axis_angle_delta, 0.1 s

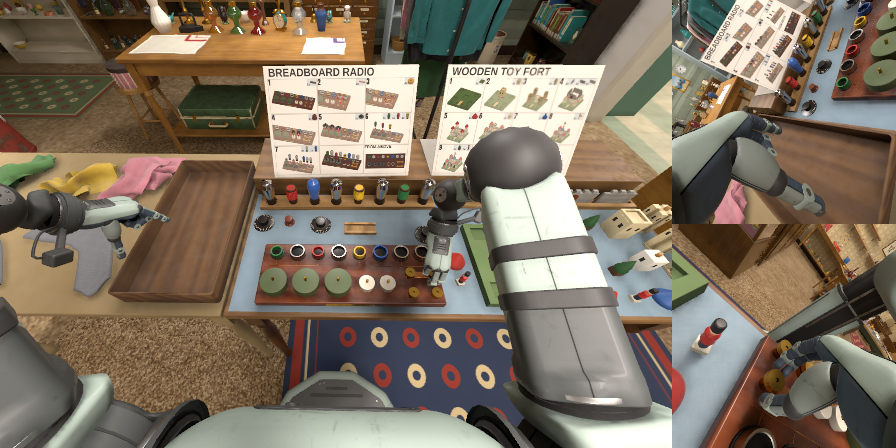R 413 -237 811, 0 0 -100, -98 18 0, 32, tips 12 17 104, 20 62 105, 5 62 105, -9 34 55. L 402 386 976, 0 0 -100, -86 50 0, 61, tips 12 11 103, 13 -89 104, 5 -36 62, -9 -34 55. Base. Camera 126 1 1397, 59 1 -80, 2 -100 0

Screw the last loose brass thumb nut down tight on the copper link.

right position: 0.0 0.0 0.0; rotation: -0.39 -0.07 -0.92 0.3; gripper: 3.1; thumb: 0.0 0.0 0.0; index: 0.0 -0.1 0.0; middle: 0.0 -0.1 0.0; ring: 0.0 0.0 -0.1
left position: 0.0 0.0 0.0; gripper: 6.1; thumb: 0.0 0.0 0.0; index: 0.0 -0.1 0.0; middle: 0.0 0.0 0.0; ring: 0.0 0.0 0.0
base: 0.0 0.0 0.0
